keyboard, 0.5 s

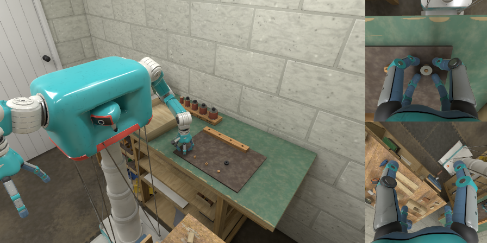R -409 446 336, -5 100 -7, 68 9 73, 126, tips 0 -73 123, 72 0 123, 0 72 123, -72 0 123. L 1 875 962, 0 100 -1, -100 0 -5, 38, tips 0 26 123, 26 0 123, 0 -26 123, -26 0 123. Base. Camera 901, -1 58 82, 100 1 0

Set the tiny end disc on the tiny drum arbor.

L> x19 thumb 0 -8 0 index -9 0 0 middle 0 7 0 ring 7 0 0
